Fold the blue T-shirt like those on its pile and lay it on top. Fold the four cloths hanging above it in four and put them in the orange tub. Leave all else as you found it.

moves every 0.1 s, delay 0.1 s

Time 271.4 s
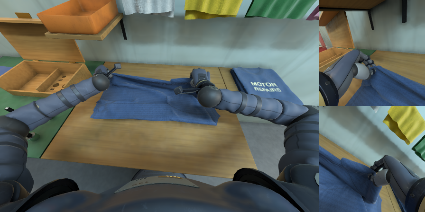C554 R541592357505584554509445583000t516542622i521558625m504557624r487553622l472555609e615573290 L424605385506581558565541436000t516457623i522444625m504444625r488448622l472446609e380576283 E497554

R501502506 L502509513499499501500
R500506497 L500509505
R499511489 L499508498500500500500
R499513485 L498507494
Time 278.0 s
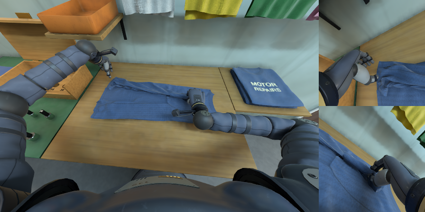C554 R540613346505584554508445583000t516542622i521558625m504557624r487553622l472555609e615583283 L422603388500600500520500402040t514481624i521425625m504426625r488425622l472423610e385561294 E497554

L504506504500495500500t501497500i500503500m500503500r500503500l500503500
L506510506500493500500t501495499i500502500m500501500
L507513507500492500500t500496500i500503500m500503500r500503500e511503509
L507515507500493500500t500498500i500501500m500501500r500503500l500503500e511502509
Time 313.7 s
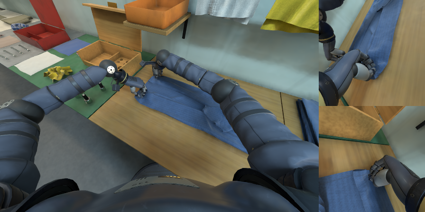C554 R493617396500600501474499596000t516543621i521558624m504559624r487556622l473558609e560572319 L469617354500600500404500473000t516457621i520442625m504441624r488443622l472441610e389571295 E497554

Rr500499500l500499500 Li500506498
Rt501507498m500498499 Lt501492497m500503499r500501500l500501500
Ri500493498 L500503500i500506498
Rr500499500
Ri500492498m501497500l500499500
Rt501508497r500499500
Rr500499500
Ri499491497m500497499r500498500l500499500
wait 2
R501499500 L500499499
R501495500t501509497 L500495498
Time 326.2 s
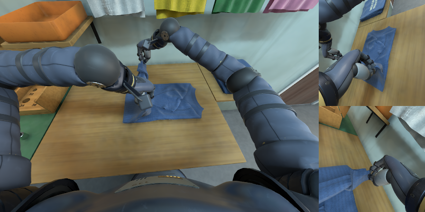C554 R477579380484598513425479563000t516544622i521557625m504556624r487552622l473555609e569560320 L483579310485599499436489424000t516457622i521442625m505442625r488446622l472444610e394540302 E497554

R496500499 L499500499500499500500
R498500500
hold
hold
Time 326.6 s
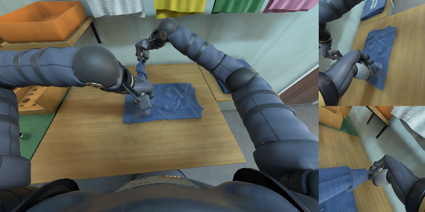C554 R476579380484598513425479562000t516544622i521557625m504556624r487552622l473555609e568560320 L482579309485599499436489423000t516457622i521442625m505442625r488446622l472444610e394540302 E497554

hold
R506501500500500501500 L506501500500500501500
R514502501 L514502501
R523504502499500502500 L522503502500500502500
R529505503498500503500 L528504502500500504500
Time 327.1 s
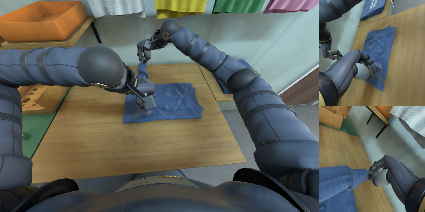C554 R479579380483598513425479562000t516544622i521557625m504556624r487552622l473555609e571561320 L485579309484599499437489424000t516457622i521442625m505442625r488446622l472444610e398539304 E497554

R530507503498499504500 L530506502500500504500
R530507503498499504500 L530507503500501503500
R529508502498499504500 L529509503500501503500
R529509502498500503500 L528509502500500504500
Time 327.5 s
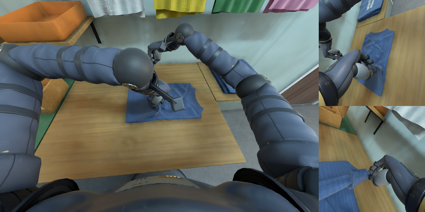C554 R491582382478597511426476562000t516544622i521557625m504555624r487552622l473555609e580565316 L497582311479598498437485424000t516457622i521442625m505442625r488446622l472444610e412538311 E497554

R529510503498500503500 L528510502500500504500
R528510503498500504500 L529510502500500503500
R528511503498500504500 L528511502499500503500
R528512502498499504500e518507488 L527512502500500504500e533499504
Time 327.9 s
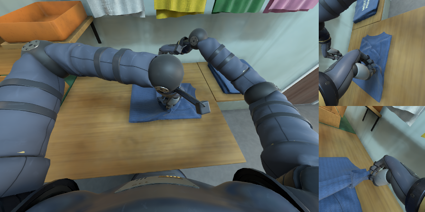C554 R503586383473596508427474563000t516544622i521557625m504555624r487552622l473555609e589570311 L509586312473596498438481424000t516457622i521442625m505442625r488446622l472444610e428538315 E497554

R528514502498499504500 L527514503500500504500e534499502
R527515502498500504500 L527515503500500504500
R526517501498500504500 L526516503500500503500
R524516501498500504500 L524516503500500503500
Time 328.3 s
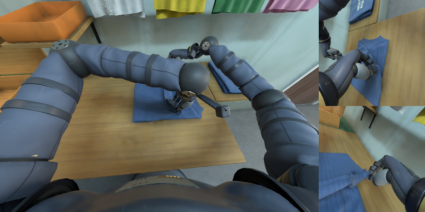C554 R515592383467594505428471563000t516544622i521557625m504555624r487552622l473555609e596574306 L521592313467594497439476424000t516457622i521442625m505442625r488446622l472444610e443539316 E497554

R522516501498500503500 L521516502500500503500
R518514501498500503500 L518514502500500503500
R514511500 L514511502500500502500
R509507500499500501500 L509507501500500501500
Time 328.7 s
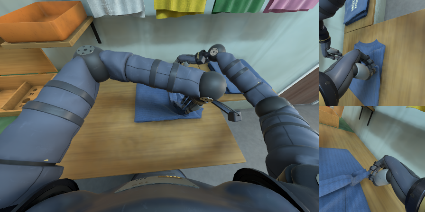C554 R525599384461592502430469564000t516544622i521557625m504555624r487552622l473555609e600578301 L531599314462592497441473424000t516457622i521442625m505442625r488446622l472444610e456542315 E497554

R504503500 L504504500
R501501500
hold
hold
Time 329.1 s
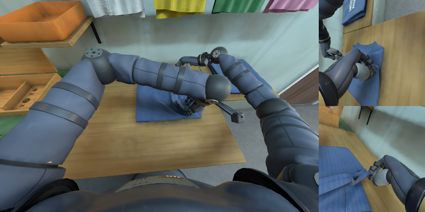C554 R527601384461592501430469564000t516544622i521557625m504555624r487552622l473555609e600579301 L533601314461592497441472424000t516457622i521442625m505442625r488446622l472444610e458543315 E497554

hold
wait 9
R503502500 L503502500
R506504500 L507504501
R510507500 L511507502
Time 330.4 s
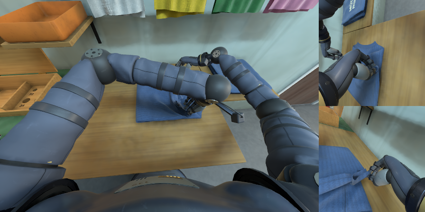C554 R528601384461592501430469564000t516544622i521557625m504555624r487552622l473555609e601579300 L534601314461592497441473424000t516457622i521442625m505442625r488446622l472444610e459544315 E497554

R513510499 L513509503e511512498
R514511498 L513511504e512518498
R513511498e504502496 L512512504e511516497
R512512498e505503494 L511512505e510512497
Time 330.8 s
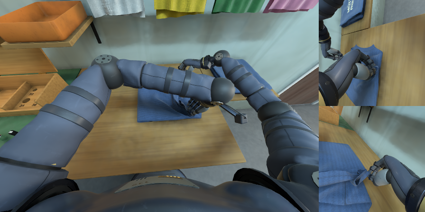C554 R533605383461592501430469564000t516544622i521557625m504555624r487552622l473555609e602580298 L538605316461592497441472424000t516457622i521442625m505442625r488446622l472444610e463548314 E497554

R511512497e506504493 L510512505e509514497
R510512496e505505493 L509511504e507517498
R508510496e504504494 L507510504e506515497
R505507497e503502496 L504508504
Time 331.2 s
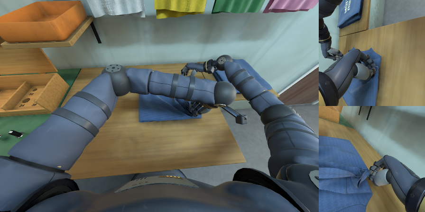C554 R538610382461592501430469564000t516544622i521557625m504555624r487552622l473555609e605582295 L543610318461592497441472424000t516457622i521442625m505442625r488446622l472444610e466554313 E497555

R503505498 L503506503
R501504499
hold
hold
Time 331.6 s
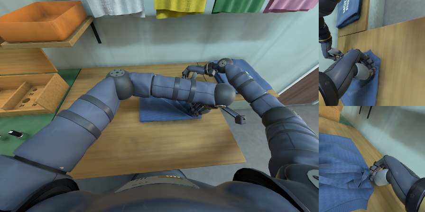C554 R539613381461592501430469564000t516544622i521557625m504555624r487552622l473555609e605583294 L544613319461592497441472424000t516457622i521442625m505442625r488446622l472444610e468557312 E497554

R500499499
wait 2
R500500500
hold
Rt501509497i499492497
Rt500508497m500499500
Rt500507498i499493497 L500500499t500491497
Rt500502499i500495498m500501500r500502500l500502500 Lt500497499i500505499m500502499r500498500l500498500
Rt500493502i500501500m500504501r500507500l500507500 Lt499507502i500499500m500498500r500494500l500494500
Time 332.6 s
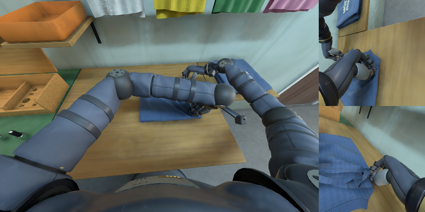C554 R539613381461592501430469564000t516544622i521557625m504556624r487553622l473555609e606583294 L544613319461592497441473424000t516457622i521442625m505442625r488446622l472444610e468557312 E497554

R500499500t499489502i500504500m500506501r500509500l500509500 L500499500t499511502i500497500m499497500r500492500
Rt499488502 Lt499511502i500496500l500494500
Rt500493501 Lt500506501
hold
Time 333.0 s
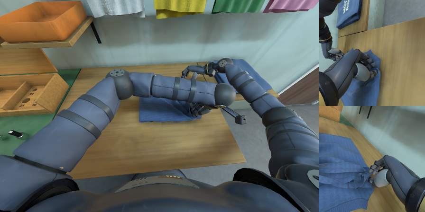C554 R539612381461592501430469564013t515533624i521561625m504561625r487561622l472563609e605583294 L544612319461592497441473424013t515467624i521439625m504439625r488438622l472437610e468557312 E497554

hold
Rt500498500i500503500m500502500r500503500l500503500 Lt500502500i500498500m500497500r500498500l500497500
R500499500 L500499499
R500498500t500496500i500505500m500505500r500505500l500505500 Lt500505500i500496500m500495500r500495500l500495500
Ri500503500l500503500 L500498499
R500498500t500495500i500505500m500505500r500505500l500505500 L501497500t500505500i500495500m500495500r500495500l500495500
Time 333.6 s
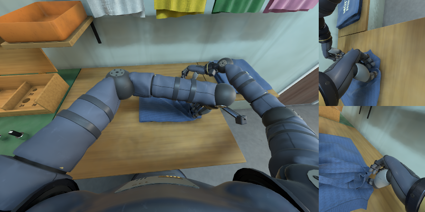C554 R539612381461592501430469564020t515530624i521564625m504564625r487565622l472567609e606583294 L544612319461592497441473424019t515470624i521436625m504435625r488435622l472433610e468556312 E497554

R501497500i500503500 L501496500
R502493500499500498500t500495500i500504500m500504500r500504500l500504500 L502494501500500499500t500504500i500495500m500496500r500496500l500496500
R504487500498500495500i500503500 L503488501500500495500t500503500
R504483499497500492500t500497500i500503500m500503500r500503500l500503500 L503483502501500492500t500504500i500497500m501497500r500497500l501497500
